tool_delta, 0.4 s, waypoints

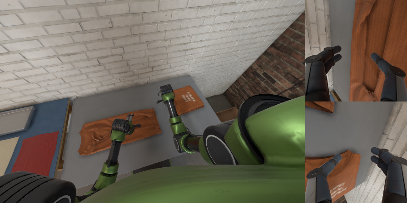R 89 777 517, -17 81 56, -48 -57 67, 71, tips 0 -45 146, 12 43 146, -12 43 147. L -159 772 297, 4 71 70, 17 69 -71, 71, tips 0 45 146, 12 -44 147, -12 -44 147. Base. Head -15 58. Camera 901, 0 85 53, 100 0 0

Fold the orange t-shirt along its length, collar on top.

R524502508506495556501t500500500i500500500m500500500 L529519503493493447501t500500500i500500500m500500500 B500500500
